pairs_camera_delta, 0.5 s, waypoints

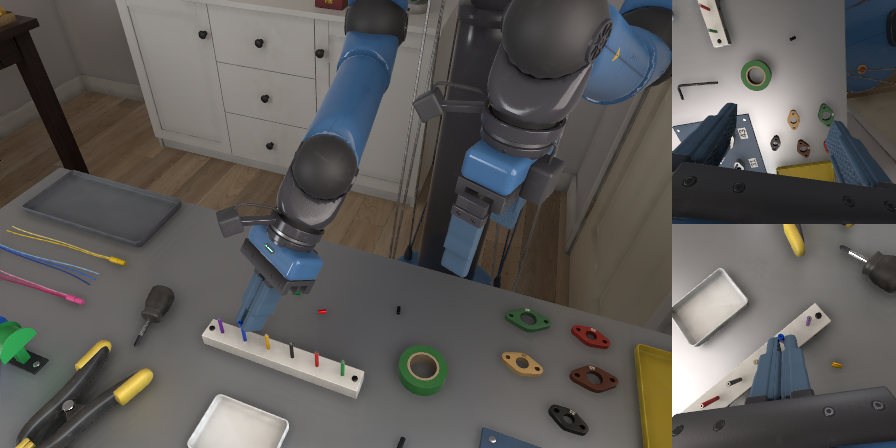R -111 123 612, -44 85 29, -63 -52 58, 5. L 159 14 511, -4 74 67, 68 -47 57, 94. Camera 557, 0 -74 -67

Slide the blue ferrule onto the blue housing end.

R: position x=+1 y=+4 z=+5 rotation rx=-6.8 ry=-5.7 rz=+6.4 grip=-5 | L: position x=+0 y=+0 z=+0
